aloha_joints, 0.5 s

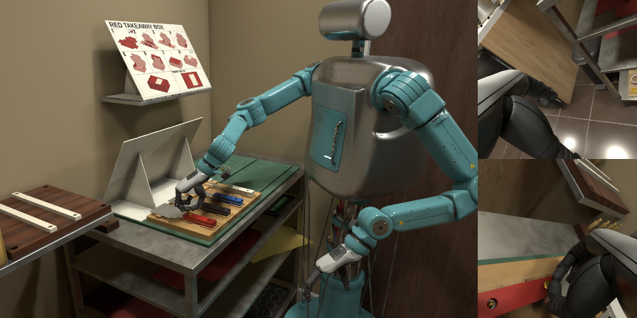R joints 70 -1 -88 57 32 -65 75, 588 17 922, 0 0 -100, 100 -8 0, 0, tips 18 37 107, 19 52 108, 6 44 74. L joints -35 28 4 120 15 -43 16, 270 330 804, 0 0 -100, -100 0 0, 96, tips 15 12 123, 21 -106 124, 4 -106 125. Torso joints 400. Base. Camera 699 999 1432, -25 -91 -32, -96 26 0
[-0.615, 0.489, 0.065, 2.091, 0.261, -0.758, 0.271, 1.00, 0.015, 0.012, 0.123, 0.021, -0.106, 0.124, 0.004, -0.106, 0.125, 1.223, -0.012, -1.537, 0.987, 0.566, -1.142, 1.312, 0.00, 0.018, 0.037, 0.107, 0.019, 0.052, 0.108, 0.006, 0.044, 0.074, 0.400, 0.000, 0.000, 0.000]

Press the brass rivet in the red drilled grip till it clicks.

[-0.613, 0.490, 0.064, 2.090, 0.261, -0.759, 0.271, 1.00, 0.015, 0.012, 0.123, 0.021, -0.106, 0.124, 0.004, -0.106, 0.125, 1.198, -0.022, -1.544, 0.957, 0.547, -1.114, 1.317, 0.00, 0.017, 0.041, 0.105, 0.019, 0.049, 0.107, 0.006, 0.044, 0.073, 0.400, 0.000, 0.000, 0.000]
